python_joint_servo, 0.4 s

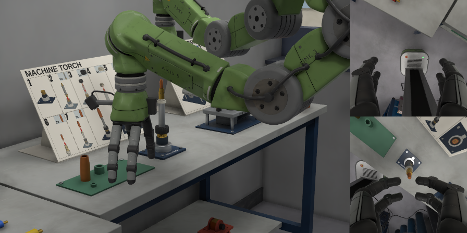R joints 43 22 34 62 105 165 135, 456 -544 1045, 0 0 -100, 29 -96 0, 26, tips 18 -21 130, 18 21 131, -18 21 131, -18 -21 130. L joints -18 -43 78 76 123 145 -129, 376 100 987, 0 0 -100, 0 -100 0, 126, tips 18 74 147, 18 -74 147, -18 -74 147, -18 74 147. Torso joints 817. Base. Camera 64 1147 1363, 20 -95 -25, -98 -21 -1
right.servo_j([0.745, 0.387, 0.595, 1.086, 1.828, 2.882, 2.354])
right.gripper.move(0.026)
right.move_thumb(0.018, -0.021, 0.130)
right.move_index(0.018, 0.021, 0.131)
right.move_middle(-0.018, 0.021, 0.131)
right.move_ring(-0.018, -0.021, 0.130)
left.servo_j([-0.316, -0.747, 1.357, 1.329, 2.141, 2.522, -2.256])
left.gripper.move(0.126)
left.move_thumb(0.018, 0.074, 0.147)
left.move_index(0.018, -0.074, 0.147)
left.move_middle(-0.018, -0.074, 0.147)
left.move_ring(-0.018, 0.074, 0.147)
torso.move(0.817)
base.move(0.000, 0.000, 0.000)

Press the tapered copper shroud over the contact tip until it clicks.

right.servo_j([0.598, 0.317, 0.634, 1.105, 1.865, 2.841, 2.347])
right.gripper.move(0.037)
right.move_thumb(0.018, -0.027, 0.131)
right.move_index(0.018, 0.026, 0.131)
right.move_middle(-0.018, 0.027, 0.130)
right.move_ring(-0.018, -0.026, 0.130)
left.servo_j([-0.316, -0.745, 1.356, 1.328, 2.141, 2.522, -2.256])
